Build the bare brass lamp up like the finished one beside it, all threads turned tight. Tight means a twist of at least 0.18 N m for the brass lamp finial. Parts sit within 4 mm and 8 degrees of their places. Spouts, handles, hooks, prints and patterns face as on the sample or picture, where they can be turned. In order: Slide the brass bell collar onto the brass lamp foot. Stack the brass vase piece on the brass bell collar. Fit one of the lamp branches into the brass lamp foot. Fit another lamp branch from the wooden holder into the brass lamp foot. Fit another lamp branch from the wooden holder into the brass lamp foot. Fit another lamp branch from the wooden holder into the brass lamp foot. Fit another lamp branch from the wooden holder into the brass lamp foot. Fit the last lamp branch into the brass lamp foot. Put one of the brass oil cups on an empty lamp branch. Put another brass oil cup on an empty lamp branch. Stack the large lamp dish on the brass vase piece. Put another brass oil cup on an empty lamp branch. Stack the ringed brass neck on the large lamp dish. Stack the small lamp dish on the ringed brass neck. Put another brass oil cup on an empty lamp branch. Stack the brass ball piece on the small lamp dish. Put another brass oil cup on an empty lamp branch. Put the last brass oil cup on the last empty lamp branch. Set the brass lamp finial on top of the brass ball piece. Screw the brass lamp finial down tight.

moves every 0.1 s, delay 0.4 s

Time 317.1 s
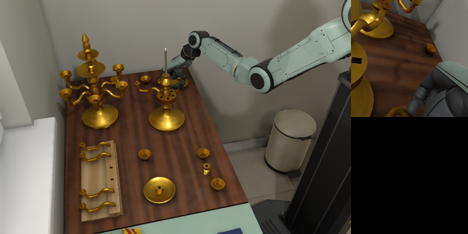C542 R500730559511599487411515543000t523542629i525566631m508554575r487552568e578666492

R499492499494516494500
R499492500494516494500
R499493500494516495500i502491494
R499493500494516495500
R499493499493516495500
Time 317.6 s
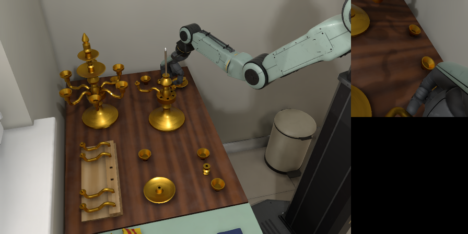C542 R500725558517595472432531566000t523542629i525566631m508554575r487552568e572661494

R498492499492517496500
R499494499492517496500
R499494499493516496500
R499494499493516497500
R499494499492516497500
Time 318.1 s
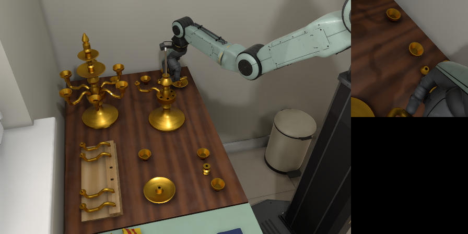C542 R499722557514588455459546579000t523542629i526566631m508554575r487552568e566654499

R499494499491516497500
R499494499491516498500
R499495499492516499500
R499495499492516499500
R499494498491516499500
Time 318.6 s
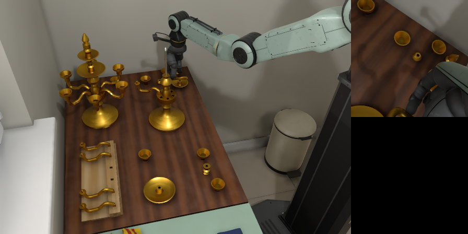C542 R498718556503580440489560579000t523542629i526566631m508554575r487552568e562645505

R499495497491516499500
R498495498492516500500
R498496498492516500500
R499496497491516501500
R499495497491516502500
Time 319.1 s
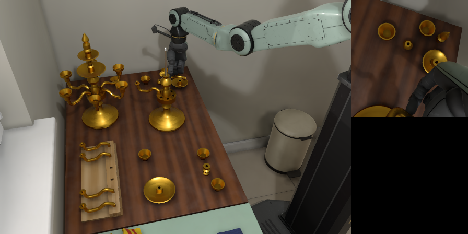C542 R496715554484568429514573567000t523542629i526566631m508554575r487552568e561639510

R498496497491516502500
R498497496491516502500
R498497496491516502500
R498496496491515503500
R498497496491515503500
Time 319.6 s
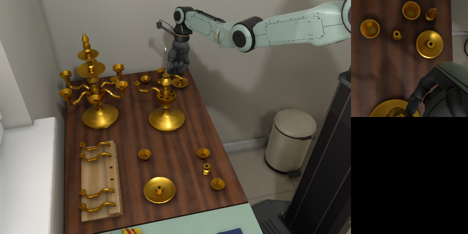C542 R494712553460556428531583547000t523542629i526566631m508554575r487552568e564640512

R497497496492516503500
R496497495492516504500
R496498494492516505500
R496499494492516505500
R496499495492516505500
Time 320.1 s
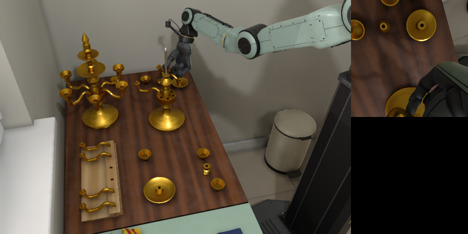C542 R491710551436542435538590521000t523542629i526566631m508554575r487552568e570647509

R496499495492514505500
R497500495493512505500
R497502496495510504500
R497504497496508503500
hold
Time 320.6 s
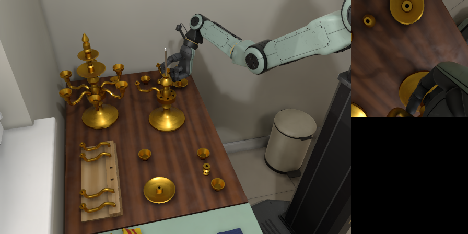C542 R488709549416527453533594495000t523542629i526566631m508554575r487552568e577658502

R500501500
R500500500500500500500
hold
hold
R500500499502502501500
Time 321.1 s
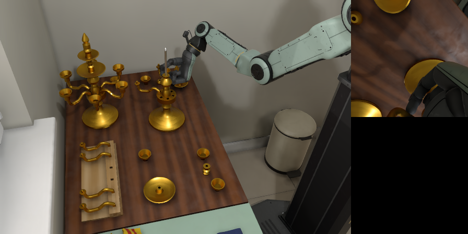C542 R486710548409520464527595484000t523542629i526566631m508554575r487552568e580662499

R500500499505504502500
R501501499506504502500
R500500499506504502500
R500500499505504502500
R500500499505504502500
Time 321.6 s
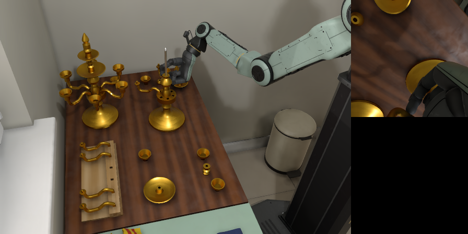C542 R486710548408520467525596486000t523542629i526567631m508554575r487552568e582665496

R500500500505504502500
R501501499505504502500
hold
hold
hold
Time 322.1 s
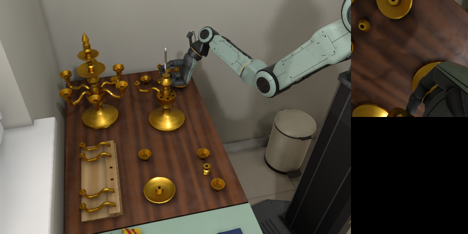C542 R486711548405519476521598494000t523542629i526567631m508554575r487552568e585670489

hold
R500500500500500499500
R500500500499500498500
R500501500
R500502501
